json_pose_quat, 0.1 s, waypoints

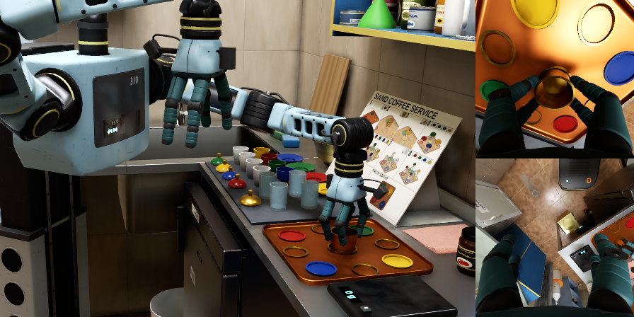R 423 -267 334, 0 0 -100, 0 100 0, 112, tips 19 -66 131, 19 66 131, -19 66 131, -19 -66 131. L 582 137 40, 0 0 -100, -37 -93 0, 42, tips 19 29 131, 19 -30 131, -19 -29 131, -19 28 131. Base. Camera 786 -1048 526, -34 90 -27, 93 37 3
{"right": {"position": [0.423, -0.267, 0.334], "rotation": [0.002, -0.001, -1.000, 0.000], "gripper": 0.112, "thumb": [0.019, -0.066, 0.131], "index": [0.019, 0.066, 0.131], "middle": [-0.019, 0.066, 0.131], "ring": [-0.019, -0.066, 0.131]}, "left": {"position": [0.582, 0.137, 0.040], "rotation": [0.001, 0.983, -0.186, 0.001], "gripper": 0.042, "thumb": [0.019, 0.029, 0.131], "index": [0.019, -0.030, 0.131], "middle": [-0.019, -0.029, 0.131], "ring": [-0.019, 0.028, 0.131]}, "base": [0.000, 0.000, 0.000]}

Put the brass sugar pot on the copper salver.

{"right": {"rotation": [0.001, -0.001, -1.000, 0.000]}, "left": {"rotation": [0.001, 0.983, -0.181, -0.001], "gripper": 0.028, "thumb": [0.019, 0.022, 0.129], "index": [0.019, -0.017, 0.128], "middle": [-0.019, -0.016, 0.128], "ring": [-0.019, 0.017, 0.128]}}
